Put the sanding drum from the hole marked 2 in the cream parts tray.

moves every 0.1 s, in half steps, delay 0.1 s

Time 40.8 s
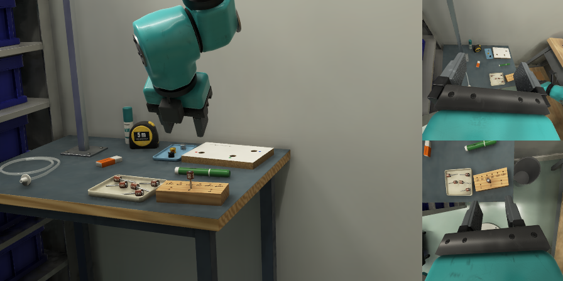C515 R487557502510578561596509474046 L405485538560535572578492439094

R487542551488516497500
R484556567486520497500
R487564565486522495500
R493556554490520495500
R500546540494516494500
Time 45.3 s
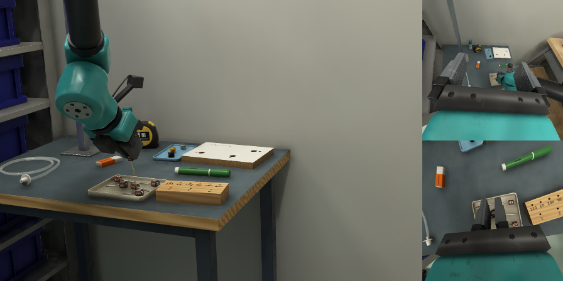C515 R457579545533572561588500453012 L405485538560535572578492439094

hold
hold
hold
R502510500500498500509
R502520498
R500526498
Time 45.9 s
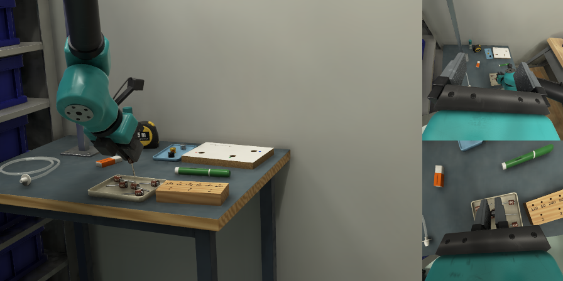C515 R457581545532572561589500453012 L405485538560535572578492438094

R498524498
R496518492
R491510484
R487512479
R487518475
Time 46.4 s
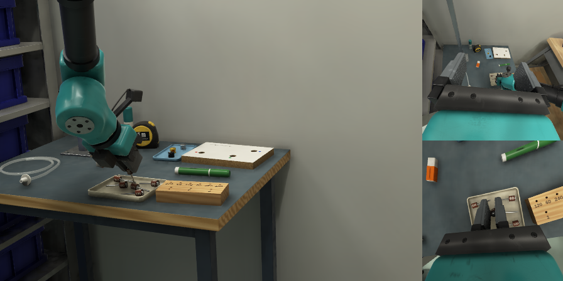C515 R456585543532572562589500454013 L405485538560535572578492438094

R489524477
R491528482
R493526488
R496518494
R498510498
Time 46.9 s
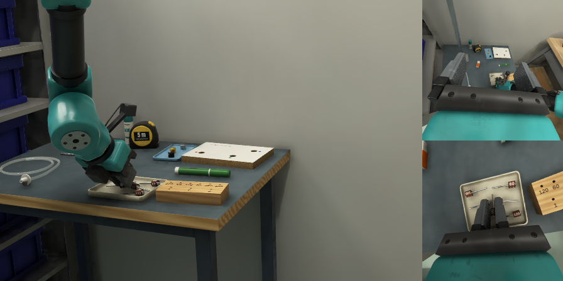C515 R454592538532572562589500454013 L405485538560535572578492438094

hold
hold
hold
R502500500500500500510
R500500500500500500505
hold
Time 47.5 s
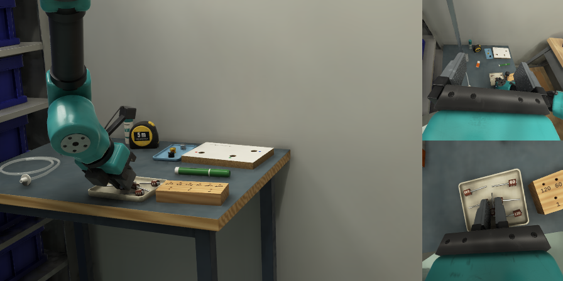C515 R453592538532572562589500454015 L405485538560535572578492438094

hold
R500494498
R500484498
R496464492500500500526
R491446482496500500500
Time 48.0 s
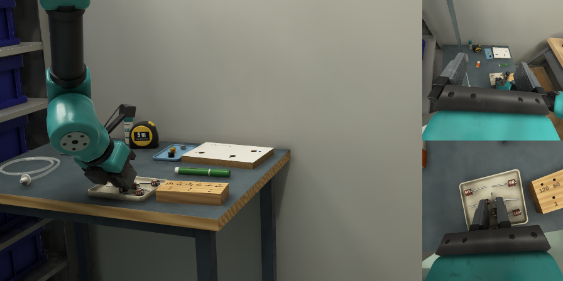C515 R453591537532572562589500454017 L405485538560535572578492438094

R484428469492500504540
R478420455486500507540
R473422449484500509540
R473432451486500509540
R478450461492500504538
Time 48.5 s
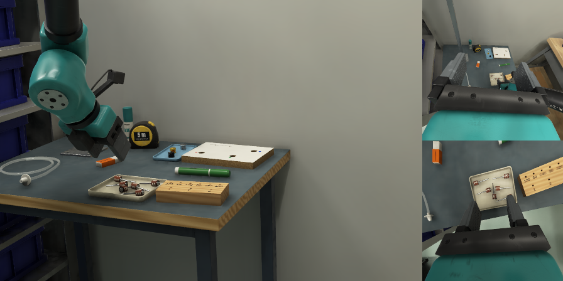C515 R448571527529579554588500453061 L405485538560535572578492438094

R487466473496500502500
R493484484
R498494494
hold
R500500500
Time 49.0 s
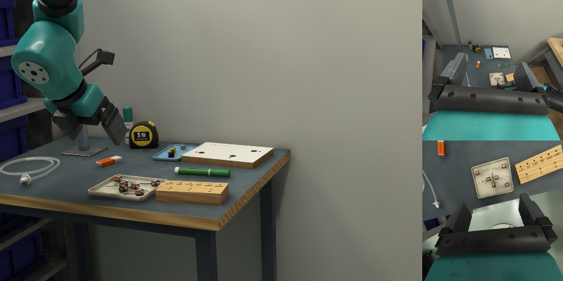C515 R445564521528581552588500453094 L405485538560535572578492438094

hold
hold
hold
hold
hold
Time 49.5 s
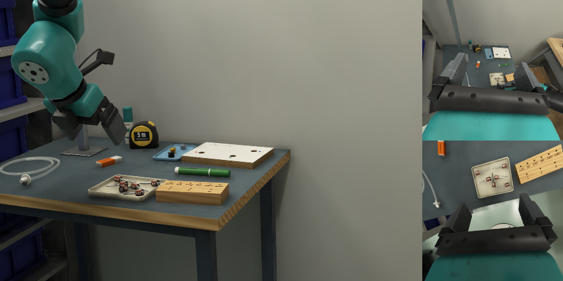C515 R445564521527581552588500453094 L405485538560535572578492438094

hold
hold
hold
hold
hold
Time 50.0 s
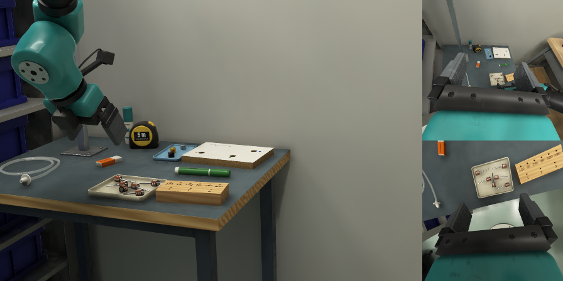C515 R445564521527581552588500453094 L405485538560535572578492438094

done
